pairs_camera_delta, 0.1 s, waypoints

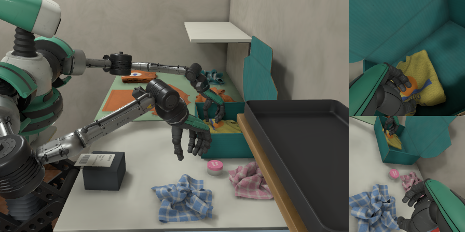R 32 97 868, 0 92 40, 68 -29 68, 30, tips 15 24 124, 21 69 126, 4 69 125, -13 70 121, -27 72 110. L 161 15 1381, -11 92 39, -99 -8 -7, 25, tips 15 -27 124, 21 -67 125, 4 -67 125, -12 -67 122, -28 -69 109. Base. Camera 1418, 0 -92 -40

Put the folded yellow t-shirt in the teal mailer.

R: position x=-1 y=+0 z=+0 rotation rx=+0.2 ry=+0.2 rz=+0.2 grip=-1 thumb thumb_x=+0 thumb_y=+0 thumb_z=+0 index index_x=+0 index_y=+0 index_z=+0 middle middle_x=+0 middle_y=+0 middle_z=+0 ring ring_x=+0 ring_y=+0 ring_z=+0 little little_x=+0 little_y=+0 little_z=+0 | L: position x=-1 y=-27 z=-11 rotation rx=+0.0 ry=-1.0 rz=+2.1 grip=+1 thumb thumb_x=+0 thumb_y=+0 thumb_z=+0 index index_x=-1 index_y=+0 index_z=+0 middle middle_x=+0 middle_y=+0 middle_z=+1 ring ring_x=+0 ring_y=-1 ring_z=+0 little little_x=+0 little_y=+0 little_z=+0 | base forward=+0 left=+1 turn_left=+0.0
